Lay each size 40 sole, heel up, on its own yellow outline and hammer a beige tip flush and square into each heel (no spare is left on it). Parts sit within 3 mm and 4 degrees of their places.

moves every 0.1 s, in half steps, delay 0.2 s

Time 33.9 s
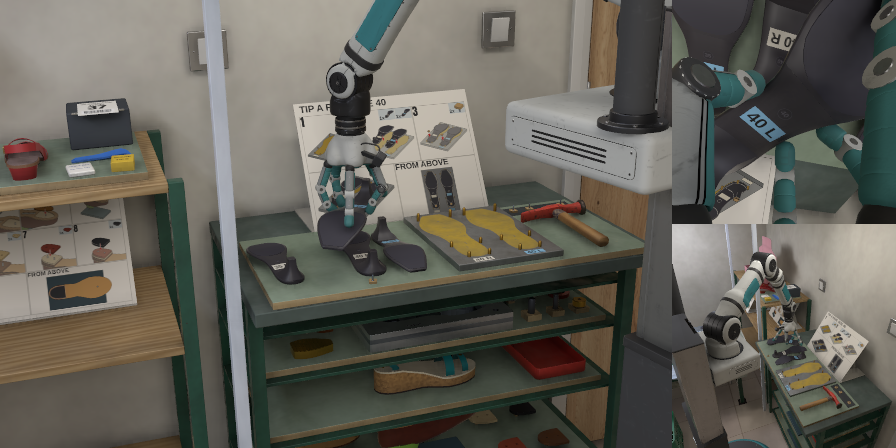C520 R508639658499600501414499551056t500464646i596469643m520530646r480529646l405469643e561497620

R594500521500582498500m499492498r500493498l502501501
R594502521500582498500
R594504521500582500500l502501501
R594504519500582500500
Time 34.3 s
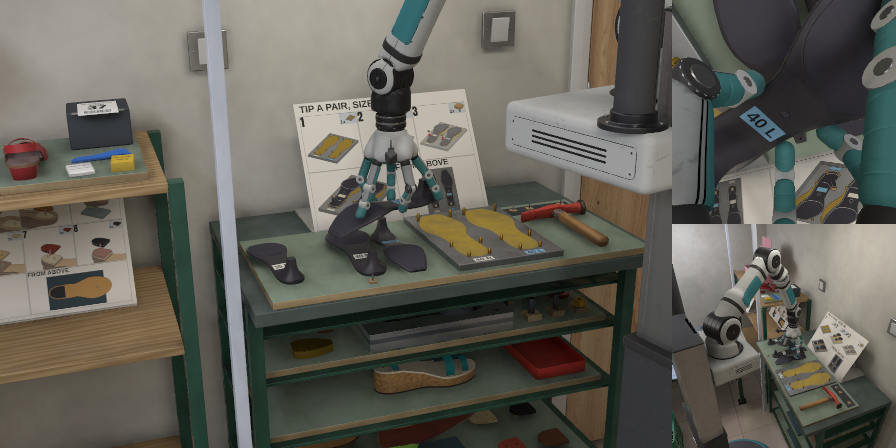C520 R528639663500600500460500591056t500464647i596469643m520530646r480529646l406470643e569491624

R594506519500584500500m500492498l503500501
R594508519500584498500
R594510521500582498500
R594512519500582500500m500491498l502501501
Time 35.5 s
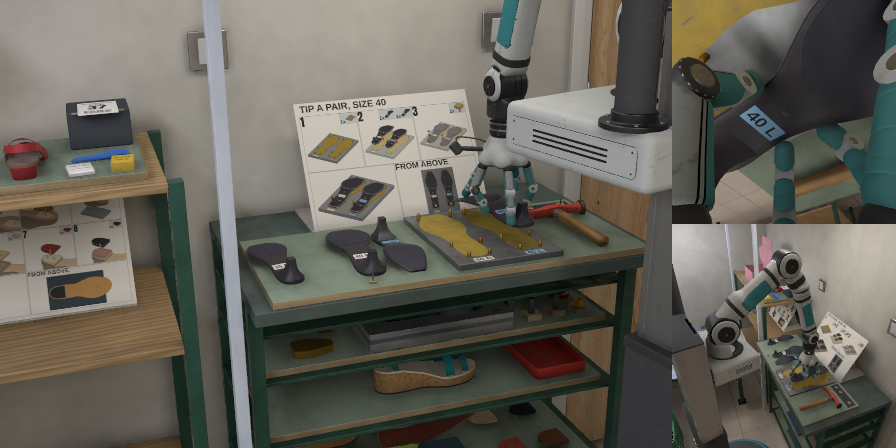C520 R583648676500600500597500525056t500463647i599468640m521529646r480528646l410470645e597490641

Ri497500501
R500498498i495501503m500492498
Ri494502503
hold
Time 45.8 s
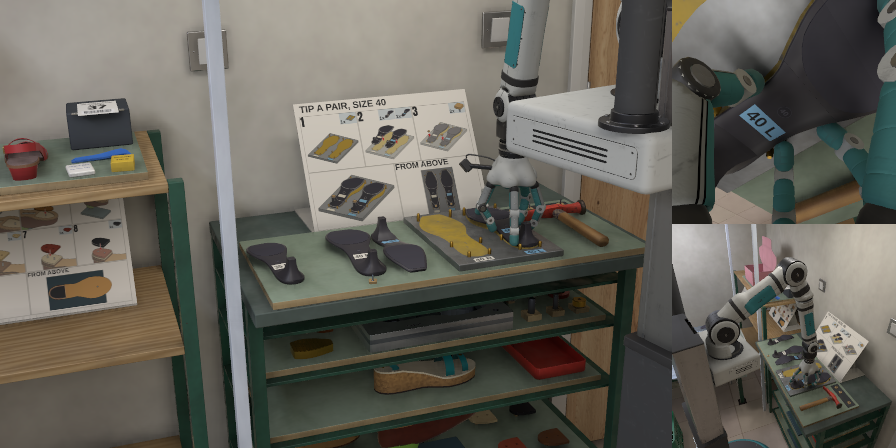C520 R585657676499600501597500523057t500463647i593469643m522530647r480529646l410470645e596497647

Rt500499500i501500499m501501500r499501500l500501500
Rt500498500i501499499l499500499
Rt500497500i499500500m502503500r498503500l501500500
Rt500496500i498500501m503504500r497504500l501501500
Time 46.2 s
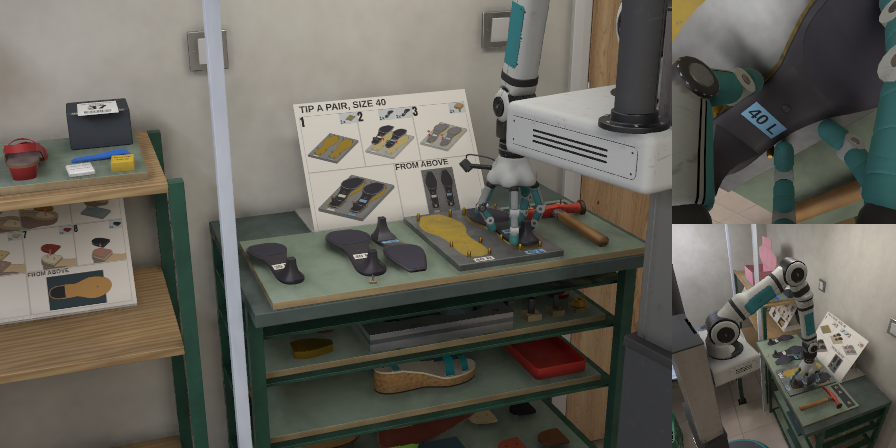C520 R585657675500600501597500522060t500461647i594469643m523531647r479530647l409469644e596497647

Rm502503500
Ri498500501m501501500
R502498498i497500501l501501501
R502488498
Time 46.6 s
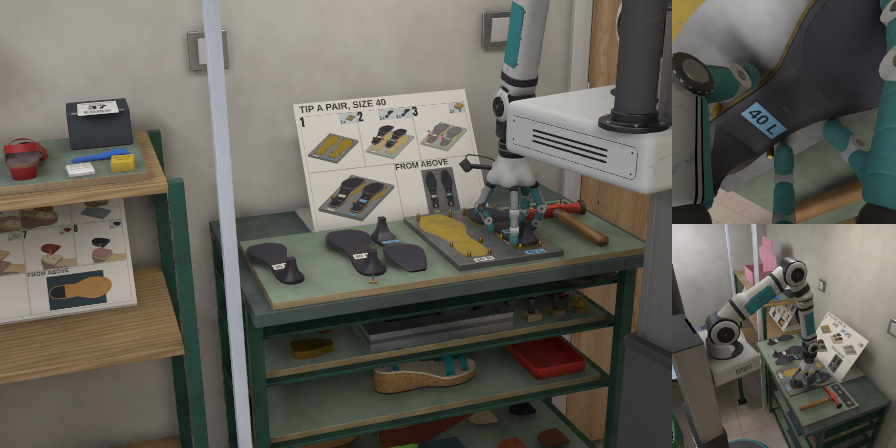C520 R585658676500600501597500522068t500458647i594469643m525534647r476533647l410470644e596497647

R502472498i497500502
R502458498
R500450498i502500499l497499498
R500456498i512497493l487496493
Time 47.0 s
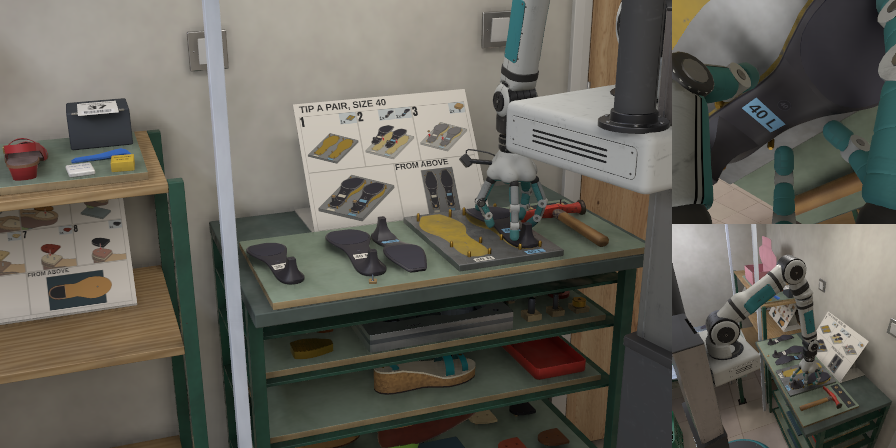C520 R585651675500600501597500523068t500458647i591469644m525534647r476533647l410470645e597493644

R502466498i513497492l487496492
R502482498i513496491l487496491
R502492500i510497492l490497492
Ri508497493l491497492
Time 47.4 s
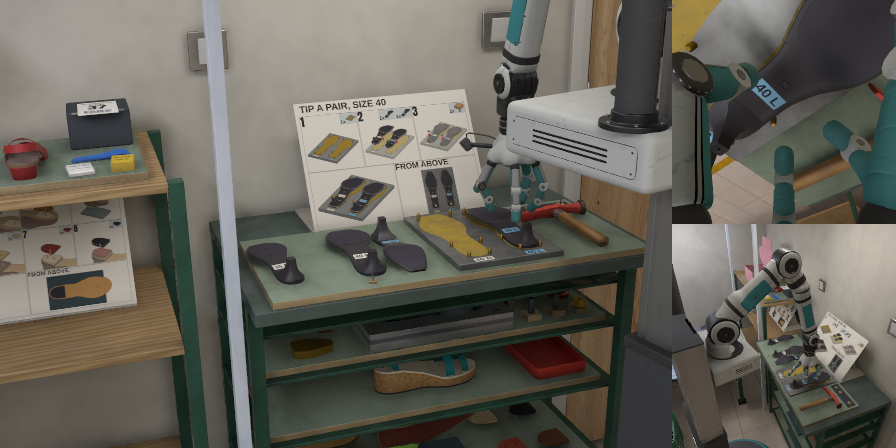C520 R585645675500600501597500523068t500458647i604466637m525534647r476533647l397466637e598488640

Rl494498495
R500498498i503499497m500501500r499501500l496499497
R489500496500486500500t500496500m502504500r497504500
R475500493500468500500t500494500m503505500r496505500
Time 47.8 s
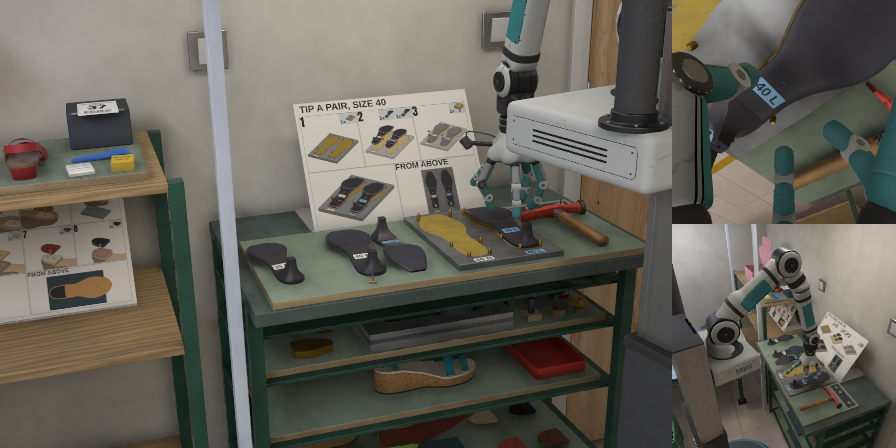C520 R585645675500600500597500523068t500458647i612463630m525534647r476534647l388463629e598488640

R455502488500450500500
R442502483500434500500
R435502480500424500500
R433500480500420500500
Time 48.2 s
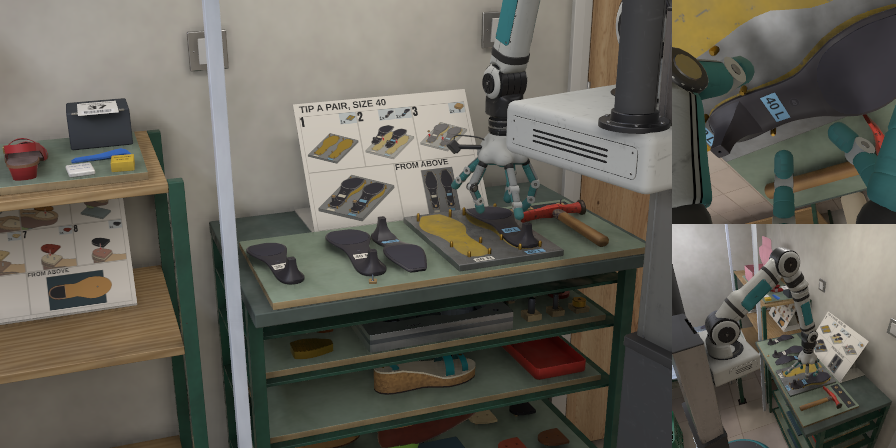C520 R576646673500600500584500555080t500452647i612463629m528538647r472538647l387463629e592488638

R432500482500418500500
R432502482500418500500
R433504480500418502500
R430502481500418502500
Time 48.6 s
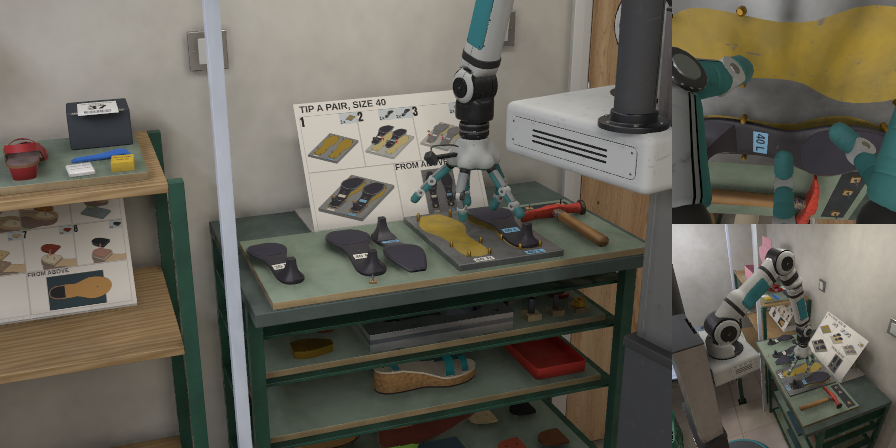C520 R561646669501600501537499593080t500452647i612463629m528539647r472539647l387463629e583490635

R430502481500418500500
R430502481500418500500
R433502480498418500500
R433500480500418502500
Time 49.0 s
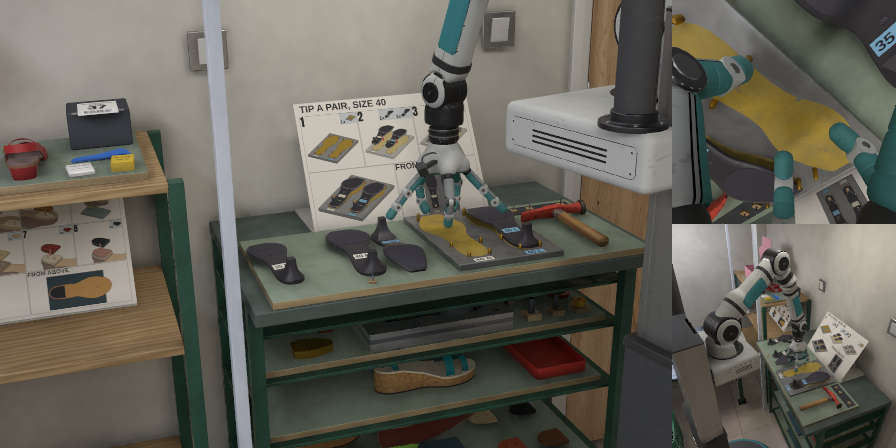C520 R546647665501600501476500597080t500452647i612463629m528539647r472539647l387463629e574493631

R432500482500418502500
R432502482500418500500
R432502482500418500500
R432502482500418502500
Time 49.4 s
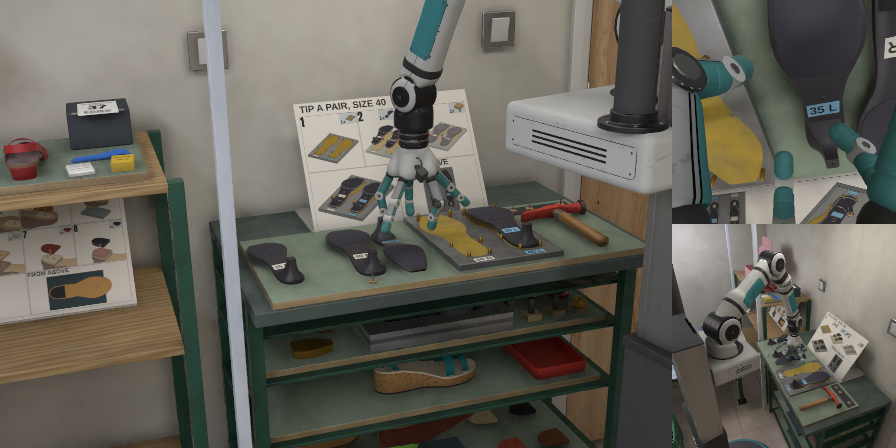C520 R530648661501600500424500565080t500452647i612463629m528539647r472539647l387463629e567496627

R432502482500420502500
R432500482500420500500
R437500480500422500500
R442500483500428502500
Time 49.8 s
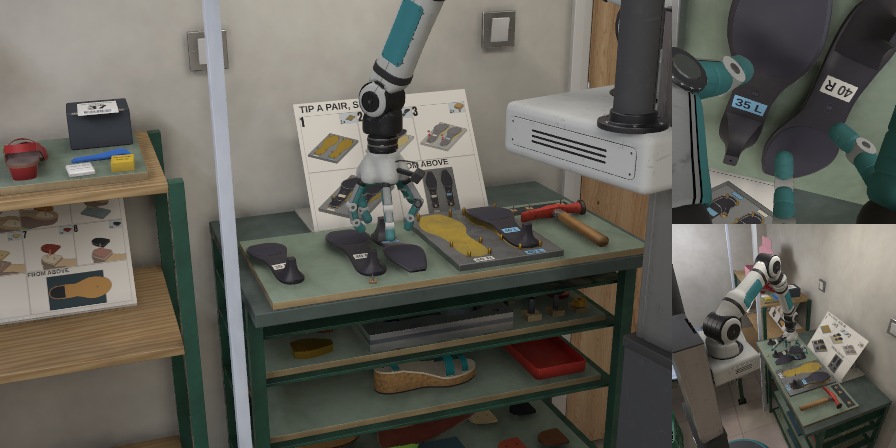C520 R515649657500600500401500510080t500452647i612463629m528539647r472539647l387463629e560501623

R455502488500444502500
R469500492500462502500
R487498496500482500500
hold
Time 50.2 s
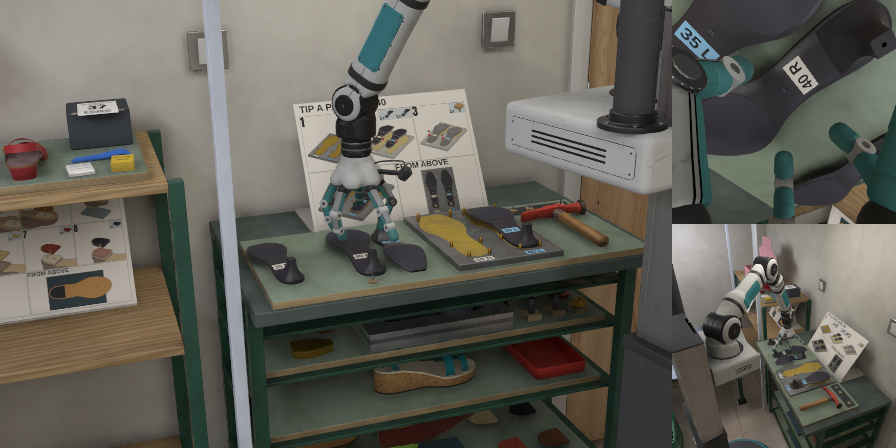C520 R504649654500600500406500466080t500452647i612463629m528539647r472539647l387463629e555505620

hold
R502498498500500502500
hold
hold
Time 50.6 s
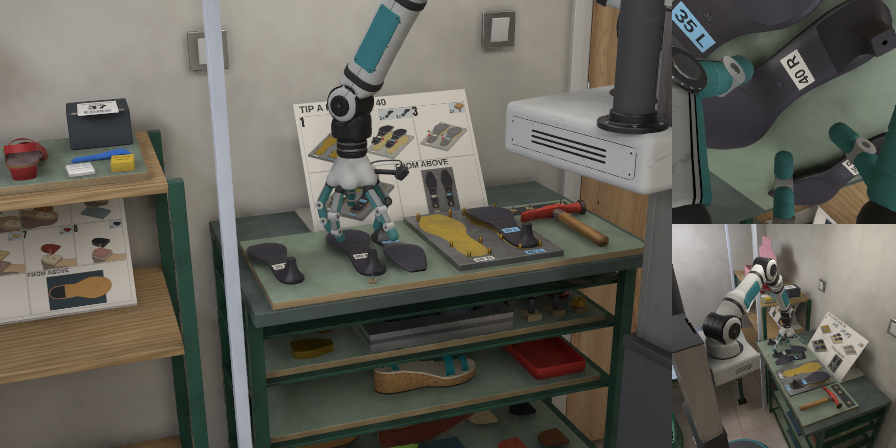C520 R504649654500600500406500465080t500452647i612463629m528539647r472539647l387463629e555505620

R504518501500496500500
R504538503500492500500
R504544503500494500500
R502540500
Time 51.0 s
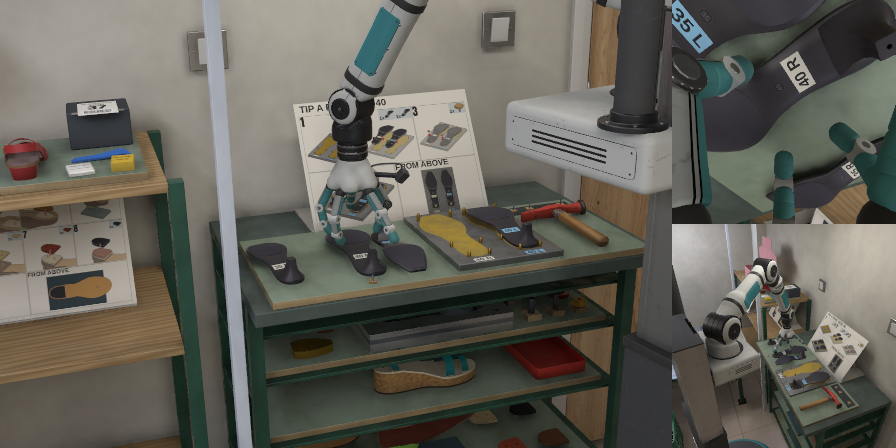C520 R504654654500600500407500463080t500452647i612463629m528539647r472539647l387463629e554508621

R502534498
R502526498
R502512498
hold
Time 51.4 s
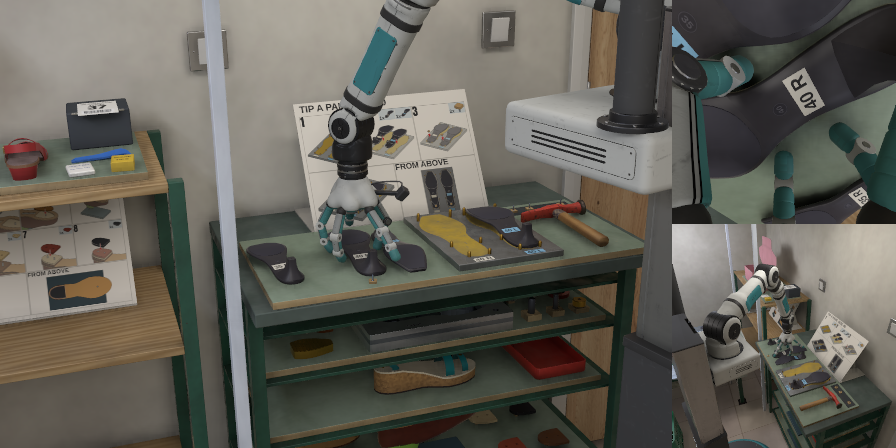C520 R504661654500600500408500462080t500452647i612463629m528539647r472539647l387463629e552514622

R504500499
R504500499500498500500
hold
hold
Rt500500499m501500500
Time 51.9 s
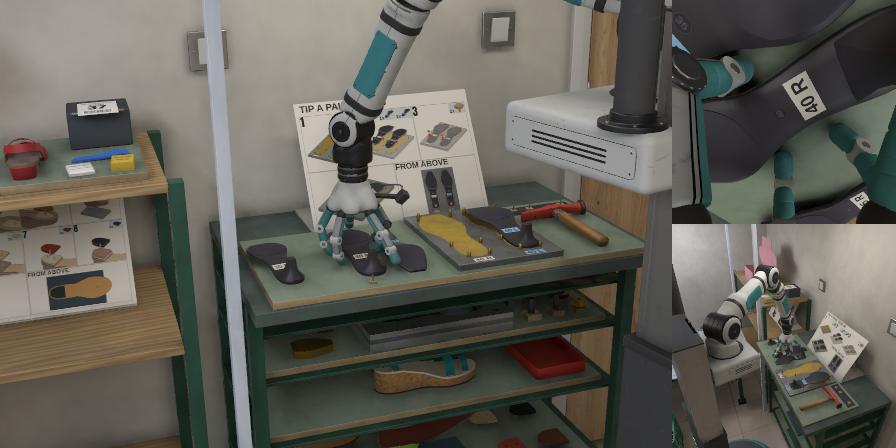C520 R504662654500600500408500461080t500452647i612463629m528539647r471538647l387463629e552514622

Rr500501500
hold
hold
Rr501501500
hold
hold
Rt500500501
hold
hold
Rm501500501
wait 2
Rr499500500
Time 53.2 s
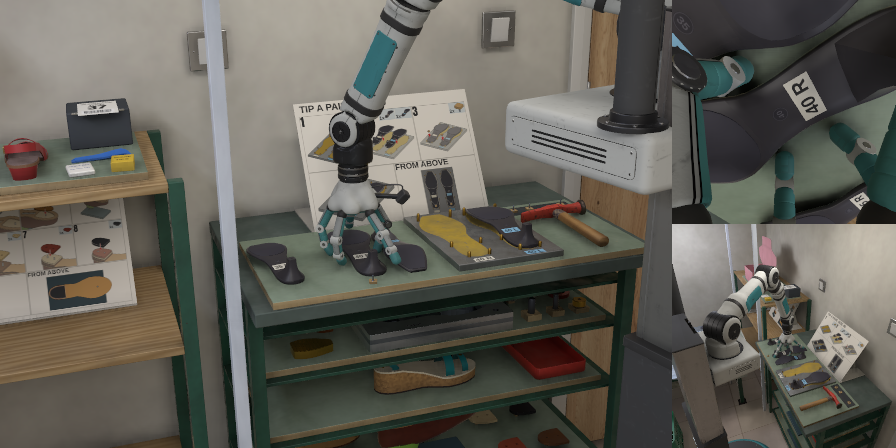C520 R504662654500600500408500461080t500452647i612463629m528539647r473539646l387463629e552514622

hold
Rt500503500m499497500r501498500
Rt500506500m497495500r502496500
hold
Rt500506500r503496500
Rt500506499m497495499r503496500
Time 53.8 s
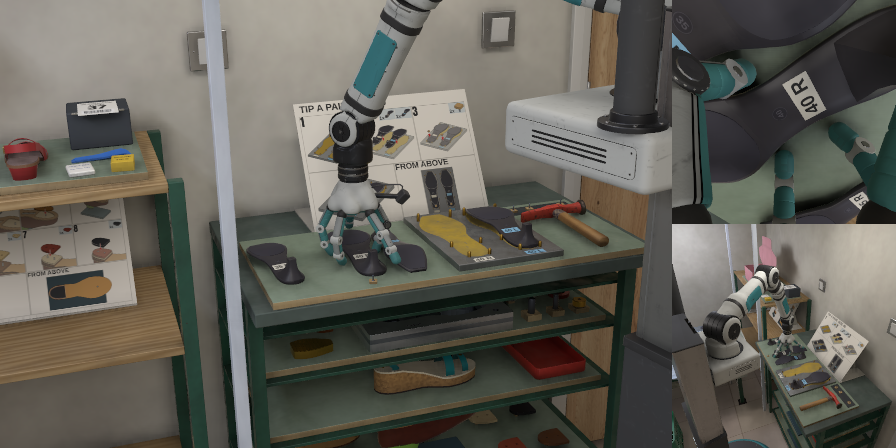C520 R504662654500600500408499461074t500456647i612463629m527537647r473536646l387463629e552514622

Rt500506499m497495499
Rt500506500m497496500r503496500
Rt500502500m497497500
Rt500499500m497497500r499500500
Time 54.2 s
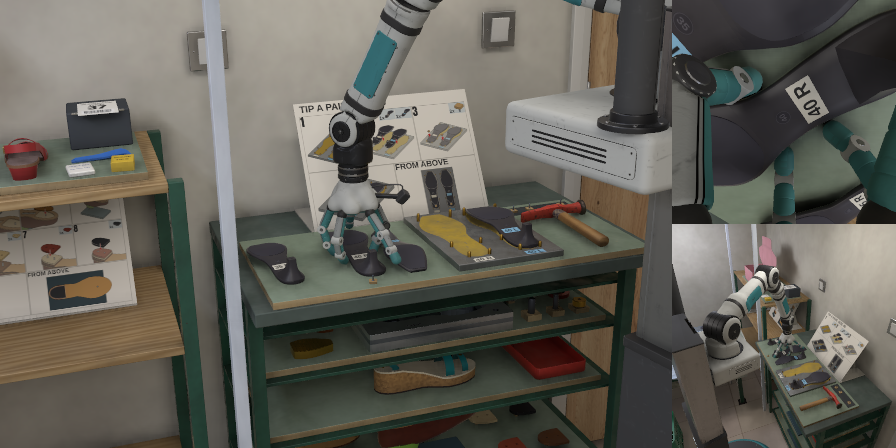C520 R504662654500600500408500461064t500462647i612463629m524532646r476533646l387463629e552514622

Rm497496500
hold
Rm501500500r501500500
Rt500505499i499500501m499498499r502497499
Rt500508498i496501504m497495499r504495499l503501503
Rt500510497i494502505m496493498r504493498l507502506
Ri494502505l507502506
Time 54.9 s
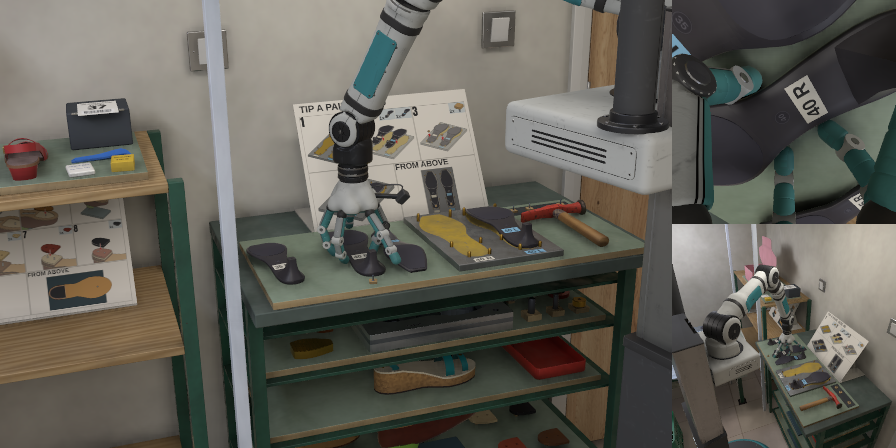C520 R504662654500600500408500461061t500462646i611463630m522530646r477532646l388464630e552514622

R502492500i494502505m496493497r504494498l507502505
R502474500i494502505m496493498l506502505
R502446498i494502504l506502505
R505416497t500509497i494502504l506502504
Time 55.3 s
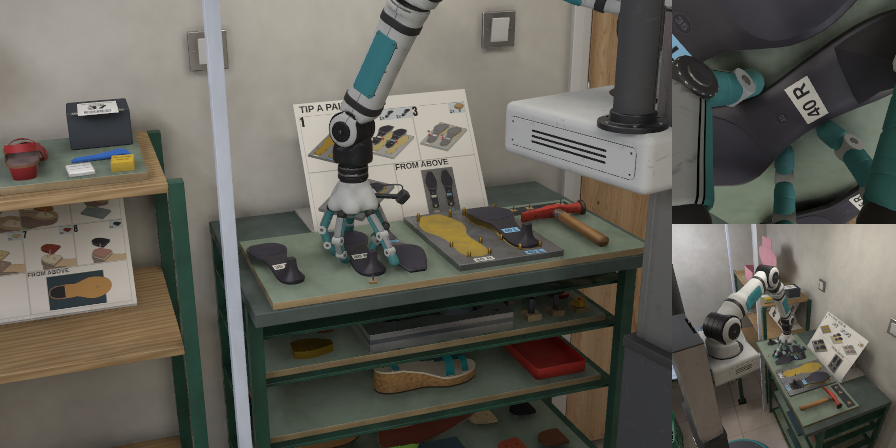C520 R504661654500600500408500461059t500463646i605466636m521529646r478532646l395466635e552513622

R520402502i494502504r502494498l503501502
R555412512i494502504l502501501
R587440522i494502504r502493499l504502503
R610474530
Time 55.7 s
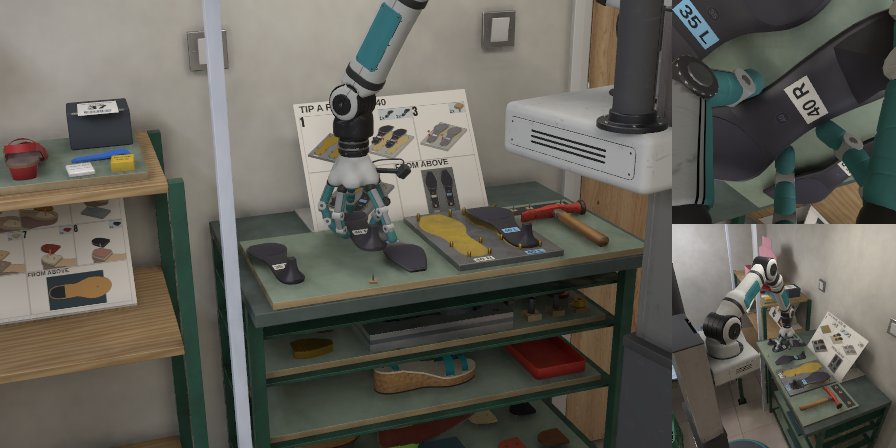C520 R507644655499600500408500461058t500463646i597468641m521529646r478532646l400467640e560497619

R620498532
R623512531m497493498l501500500
R617522529
R609532526i500500499m498493498
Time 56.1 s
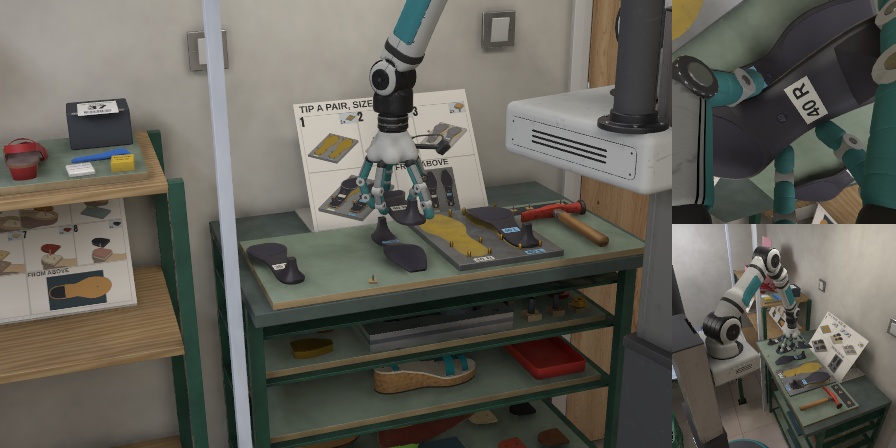C520 R530639661499600500408499461058t500463646i593469644m520529646r478531647l403469642e572490625

R594534521l503501502
R570528517i499501500r502493498l505501503
R543518512i496502502
R520508504l502501501
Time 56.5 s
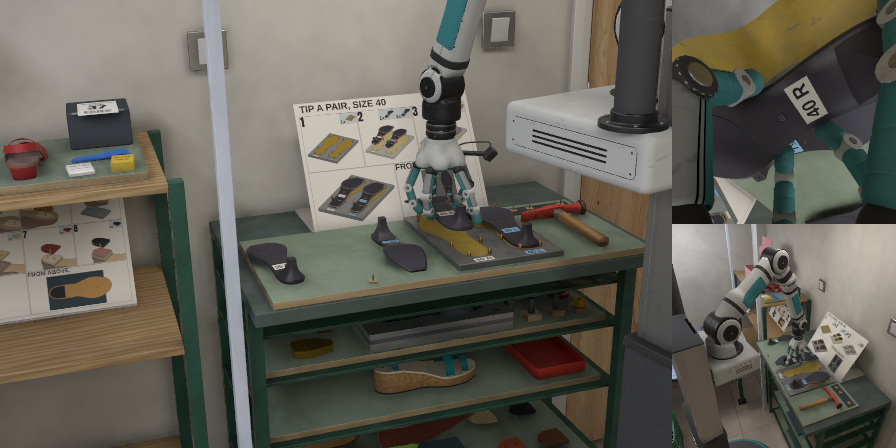C520 R552646667499600500408499461058t500463646i593469643m520529646r478531647l404469642e579492633

hold
R502498498
Ri498501501l502501501
R504502499
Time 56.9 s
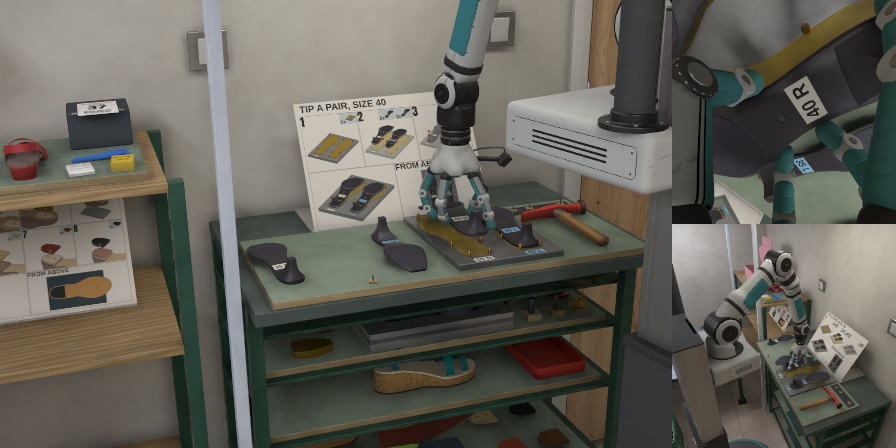C520 R555648668500600500408500461058t500463646i591470644m520529646r477531647l406469643e580492634

R506514501502502500500
R508524501502504500500
R506526501m499493498l503501501
R504522501
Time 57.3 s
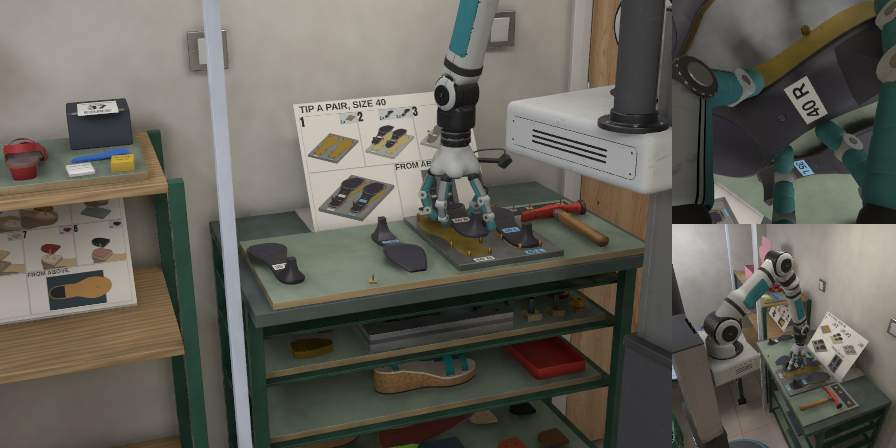C520 R556651668500600501407500462058t500463646i591470644m520529646r477531647l406470643e579495636

R502518498
R502518498l505501502
R502516498
R502510498
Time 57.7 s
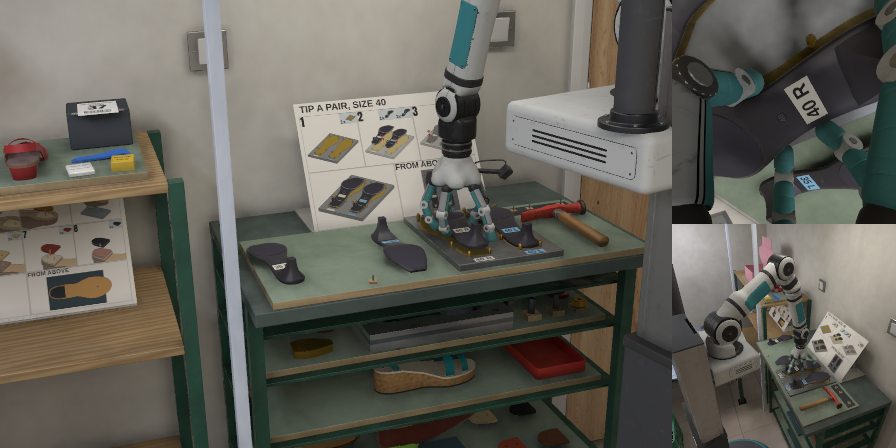C520 R556656668500600501407500463059t500462646i591470644m520529646r477531647l406470643e577498638

hold
R502502498
hold
hold
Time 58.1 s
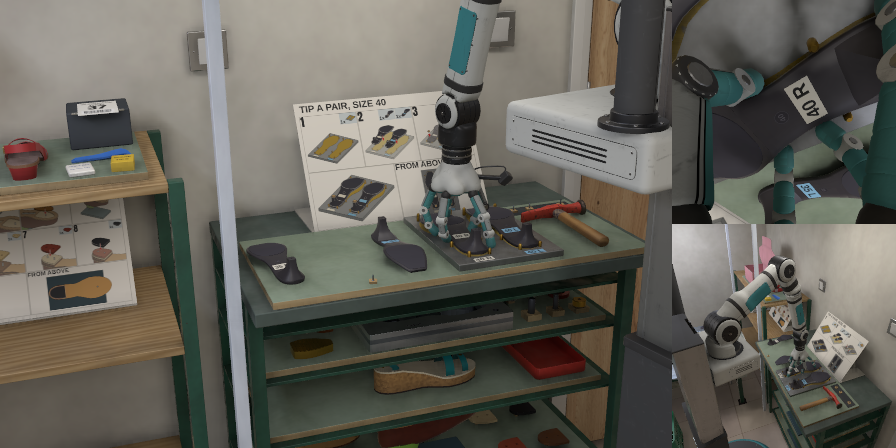C520 R556658668500600502407500463059t500462646i591470644m520529646r477531647l406469642e577499638

hold
hold
Rm500492498l505502503
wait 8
Rr502492497
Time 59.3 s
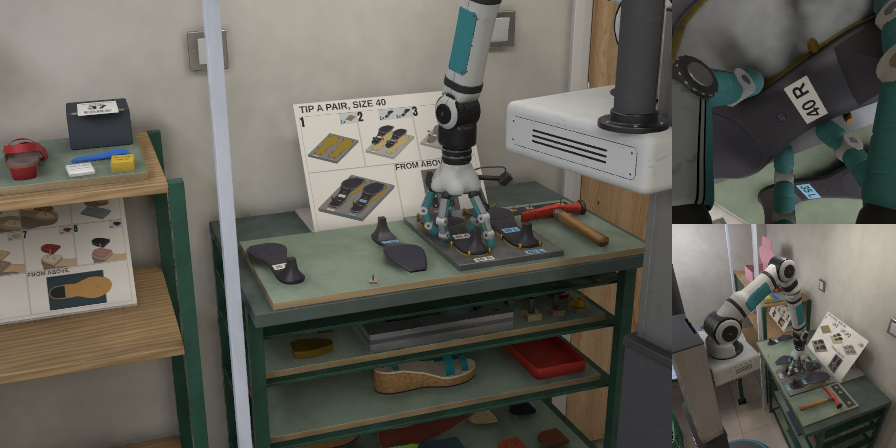C520 R556658668500600502407500463058t500462646i591470644m521529646r477531646l406469643e577500638

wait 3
Rt500507498m500494499r501494499l504501502
Rt500503499i499500500m500498499r500498499l502501501
Rt500500499i500501500m500501500r500501500l500501500
Rt500499500i500501500l501500500
Ri500501500m501500500r499500500l501500501
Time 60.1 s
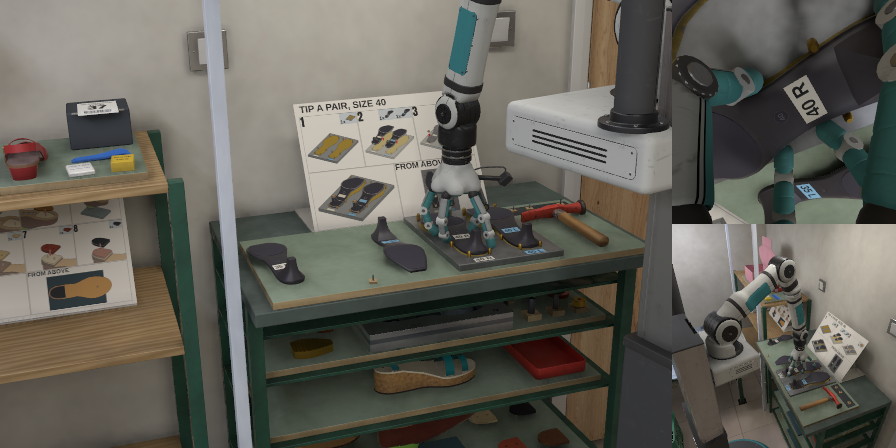C520 R556658668500600502407500463060t500461647i591469644m520530646r477532646l405469642e577500638

Rt500499500m502500500r499500500
Rt500498500m503502500r498502500
Rt500494500i504499498m506507500r496505500l496499498
Rt500493500i514496492m506508500r495507500l489497493
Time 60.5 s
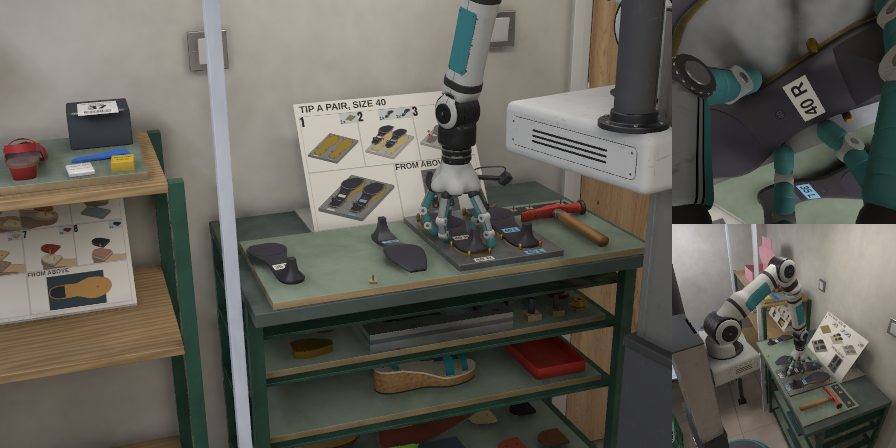C520 R556658668500600501407500463063t500460647i591470644m522531646r476533646l405469642e577500638

Rt500494500i514496491r497505500l488496491
Ri513496491l490497492
Ri510497492l491497492
R504496501
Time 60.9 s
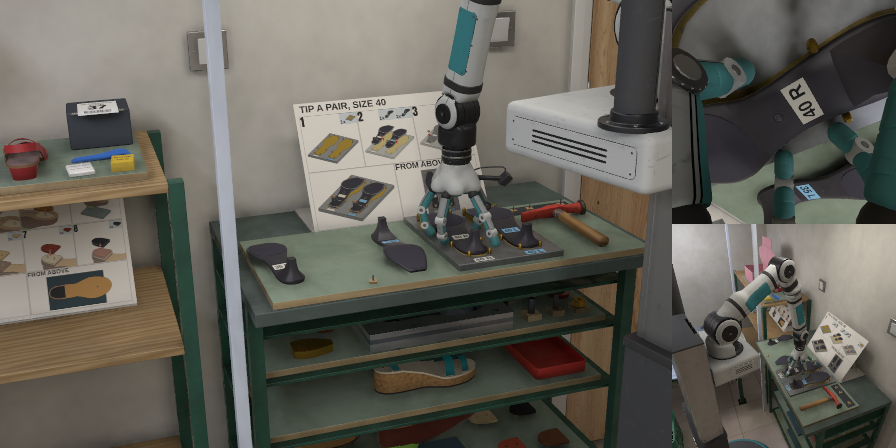C520 R556658668500600501407500463079t500452647i605466635m528538646r472539646l393465634e577500638

R504480499l497499497
R502462498i502499498
R502442498
R502430500
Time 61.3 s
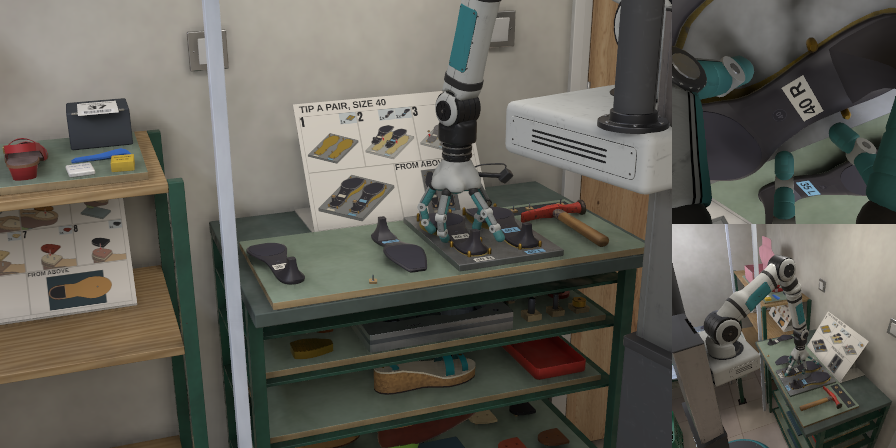C520 R556654668500600501407500463080t500452647i612464630m528539646r472539646l388463629e578497637

R502436500
R502452500
R502474498
hold
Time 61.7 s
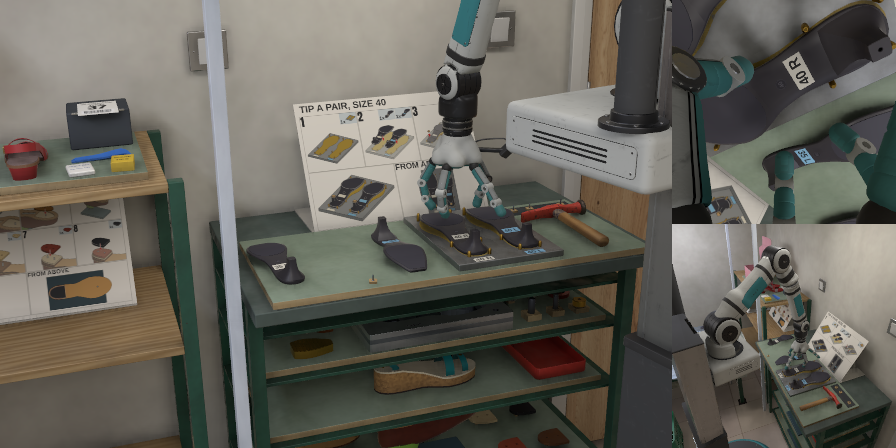C520 R556641668500600501407500463080t500452647i612463629m528539646r472539646l387463629e582487631

hold
R502498500
hold
Rt500498501i500500501m501502501r499501501l501500501
Rt500489503i494502506m507509503r493509503l506502506
Rt500477503i484506512m515521503r485521503l516505512
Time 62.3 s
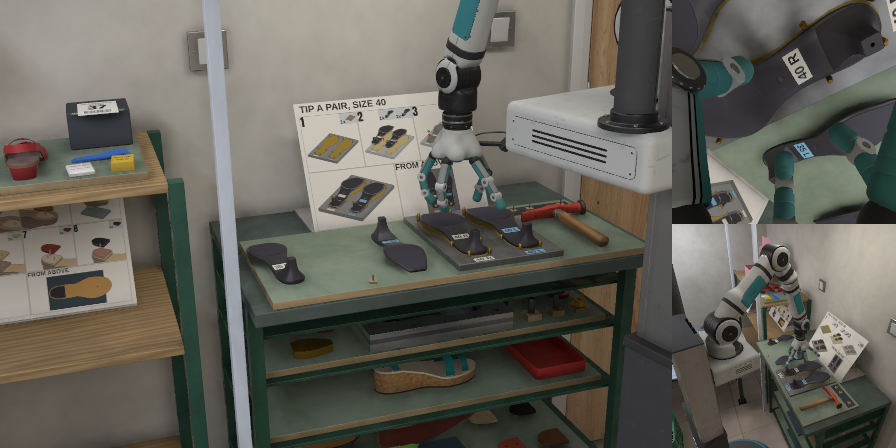C520 R556640668500600501407500463080t500452647i612463629m528539646r472539646l387463629e582486630

Rt500466500i477508515m521528500r479528500l523508515
Rt500471497i480507511m518524497r482524497l521507512
hold
Rt500493498m504506498
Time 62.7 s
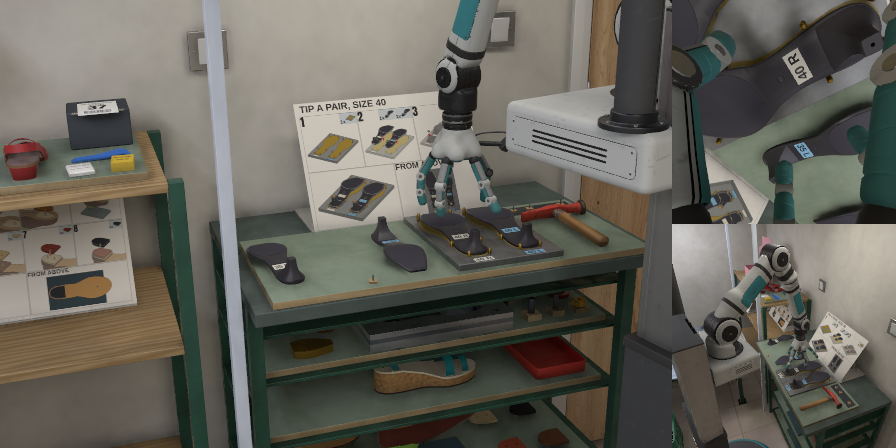C520 R556640668500600501407500463141t500421650i592470645m546563649r454563650l406469642e582486630

hold
hold
R499476496500498500500t500508500i497501500m498498500r502498500l503501500
R492456488500492500500t500512500i494502500m496495500r504495500l507502500
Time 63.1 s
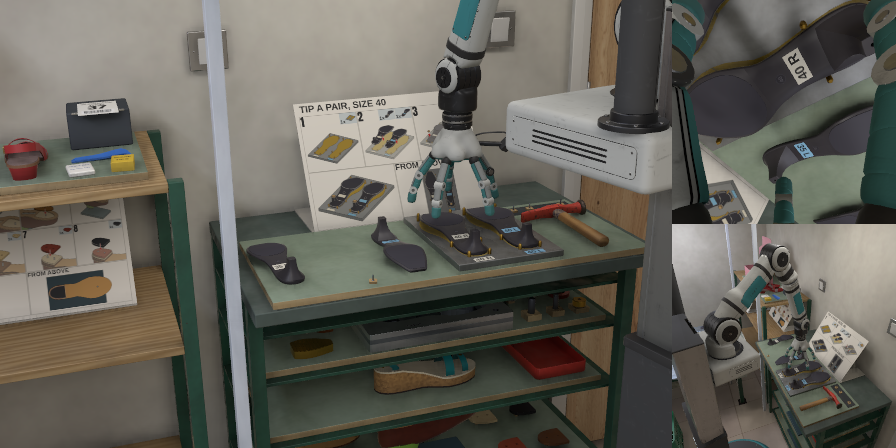C520 R556640668500600501407500463158t500410647i585472647m553572647r447572647l414472646e582486630

R470468464500470500500t500511500i491503500m495493500r505493500l509503500
R444494437500450500500t500508500i491503500m494492500r506492500l509503500
R428510426500438500500t500506500i491503500m494492500r506492500l509503500
R425516421500434500500t500504500i490503500m494491500r506492500l510503500
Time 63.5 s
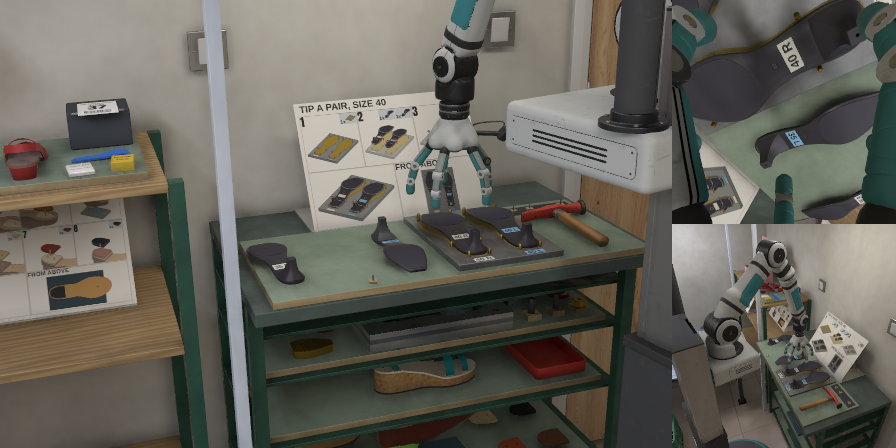C520 R551635663500600501414500449144t500422647i577475647m548566647r452566647l423475647e580482624

R427518422498434500500t500504500i490503500m494491500r506492500l510503500
R427518422498434502500t500505500i490503500m494491500r506492500l511503500
R427518422498434502500t500506500i490503500m494492500r506492500l511504500
R427520420500436502500t500507500i490503500m494491500r506491500l511504500
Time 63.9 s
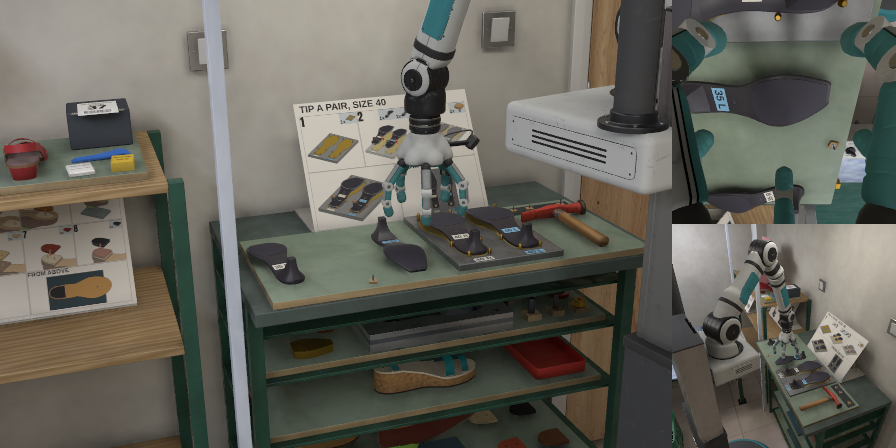C520 R535639646500600500448501415123t500429647i565479647m540555647r460556647l435479647e569485616

R430524424500440502500t500508500i489503500m493491500r506491500l511504500
R440526436500446500500t500508500i489504500m493491500r506491500l511503500
R466534463498468500500t500508500i489504500m493491500r507491500l511503500
R490536486498488502500t500508500i489504500m493491500r507491500l511503500
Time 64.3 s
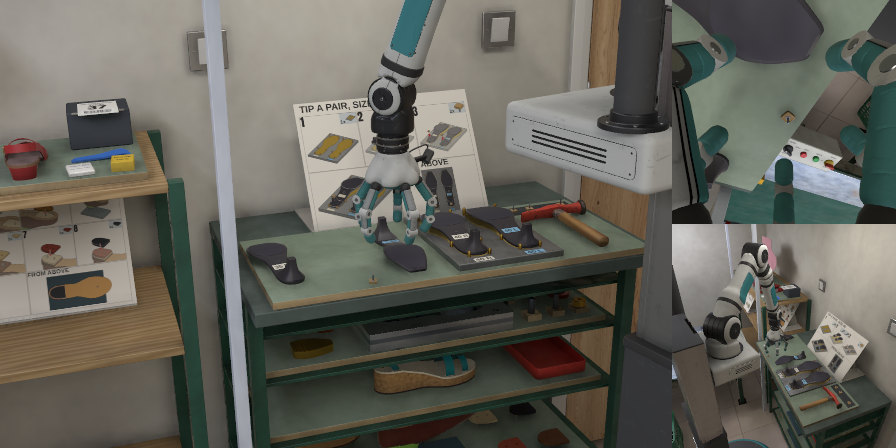C520 R519644629500600500492500400099t500438647i553483647m532544647r467545647l448483647e558491607

R502524498t500509500i489503500m493491500r507491500l511504500
R502506500t500510500i489503500m493491500r507491500l511504500
Rt500510500i489503500m493491500r507490500l511504500
Rt500511499i494502499m496495499r504495499l505502499
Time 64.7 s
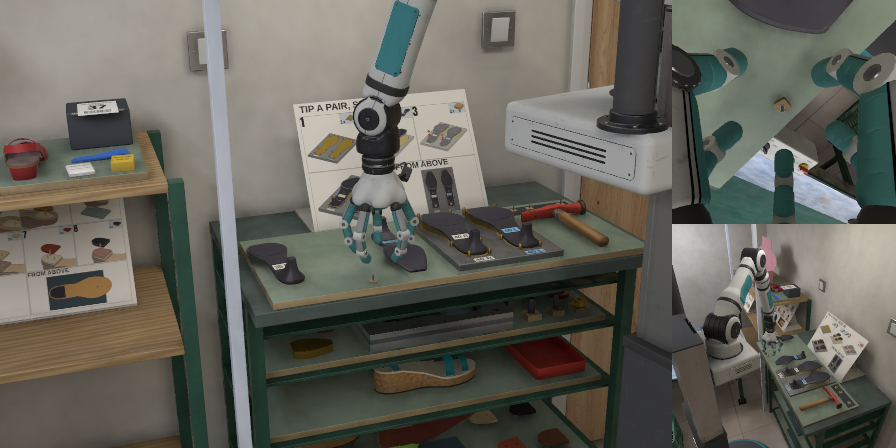C520 R516650626500600499502499400074t500449647i539487647m524534647r475534647l461487647e555495608

Rt500511499i495502499m497495499r504495499l504501499
Rt500511500l502501500
Rt500503499i493502498m496494498r504494498l507502498
Rt500513494i478507490m487482490r513481490l522507490
